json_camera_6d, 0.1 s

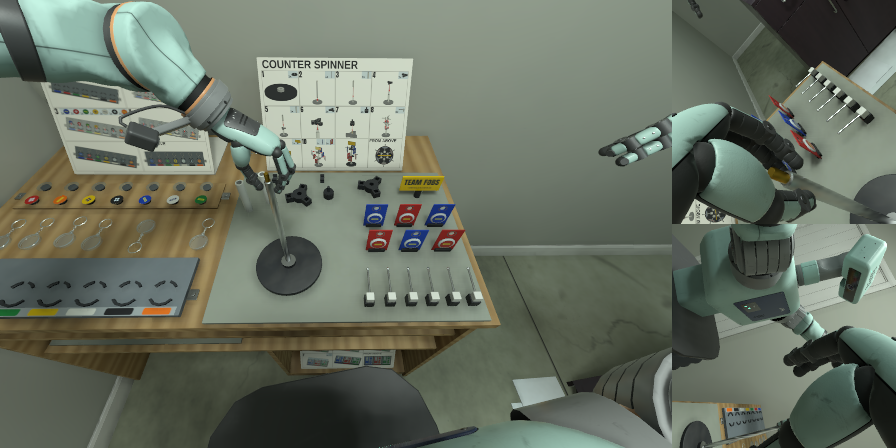R 349 -90 328, -61 46 65, -60 27 -76, 81, tips 13 -10 103, 18 89 104, 3 90 105. L -104 -62 405, -1 62 78, -100 1 -2, 17, tips 13 -25 105, 20 -54 105, 5 -54 106. Base. Head -10 48. Camera 552, 1 -61 -79
{"right": {"position": [0.349, -0.090, 0.328], "rotation": [0.521, 0.847, -0.108, -0.596, 0.270, -0.756], "gripper": 0.081, "thumb": [0.013, -0.010, 0.103], "index": [0.018, 0.089, 0.104], "middle": [0.003, 0.090, 0.105]}, "left": {"position": [-0.104, -0.062, 0.405], "rotation": [0.020, 0.785, -0.619, -1.000, 0.009, -0.021], "gripper": 0.017, "thumb": [0.013, -0.025, 0.105], "index": [0.020, -0.054, 0.105], "middle": [0.005, -0.054, 0.106]}, "base": [0.000, 0.000, 0.000], "head": [-0.181, 0.837]}

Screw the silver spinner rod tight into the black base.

{"right": {"position": [0.349, -0.090, 0.328], "rotation": [0.521, 0.846, -0.108, -0.596, 0.271, -0.755], "gripper": 0.081, "thumb": [0.013, -0.010, 0.103], "index": [0.018, 0.089, 0.104], "middle": [0.003, 0.090, 0.105]}, "left": {"position": [-0.104, -0.062, 0.405], "rotation": [0.016, 0.787, -0.617, -1.000, 0.006, -0.019], "gripper": 0.010, "thumb": [0.013, -0.031, 0.105], "index": [0.020, -0.050, 0.105], "middle": [0.005, -0.048, 0.106]}, "base": [0.000, 0.000, 0.000], "head": [-0.180, 0.837]}
